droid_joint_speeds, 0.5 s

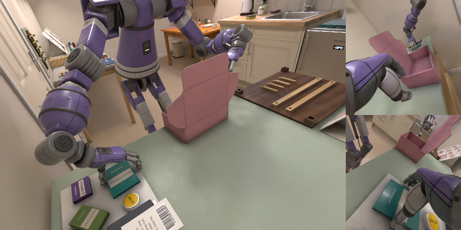R joints 78 41 -49 9 99 -90 -127, 462 -457 808, 0 0 -100, 11 99 0, 96, tips 15 -12 123, 21 106 124, 3 106 125, -12 107 122. L joints 39 27 -7 101 79 -82 -55, 462 124 922, 9 -33 -94, -25 91 -34, 46, tips 15 -16 124, 21 -77 125, 4 -77 125, -13 -78 121. Torso joints 469. Base. Camera 901 -519 1261, -68 48 -56, 65 75 -14

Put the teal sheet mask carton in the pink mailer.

[0.07, -0.09, 0.07, -0.18, -0.13, -0.01, -0.09, 0.00, 0.000, 0.000, 0.000, 0.000, 0.000, 0.000, 0.000, 0.000, 0.000, 0.000, 0.000, 0.000, -0.02, 0.02, 0.03, 0.01, 0.01, 0.00, 0.00, 0.52, 0.000, 0.000, 0.000, 0.000, 0.000, 0.000, 0.000, 0.000, 0.000, 0.000, 0.000, 0.000, 0.000, 0.000, -0.006, -0.012]
